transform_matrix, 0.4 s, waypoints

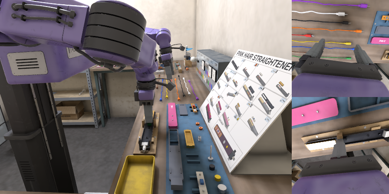R 358 -15 42, 0 0 -100, -3 -100 0, 0. L 456 386 121, 16 -2 -99, -15 -99 0, 94. Base. Camera 423 -661 348, -10 94 -32, 99 9 -7
right matrix: 1.000 -0.029 0.003 0.358 -0.029 -1.000 0.001 -0.015 0.003 -0.001 -1.000 0.042; gripper: 0.000
left matrix: 0.976 -0.152 0.158 0.456 -0.150 -0.988 -0.021 0.386 0.159 -0.003 -0.987 0.121; gripper: 0.094
base: 0.000 0.000 0.000

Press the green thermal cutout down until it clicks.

right matrix: 1.000 -0.028 0.003 0.357 -0.028 -1.000 0.001 -0.015 0.003 -0.001 -1.000 0.023
left matrix: 0.976 -0.152 0.157 0.456 -0.150 -0.988 -0.021 0.386 0.159 -0.003 -0.987 0.121
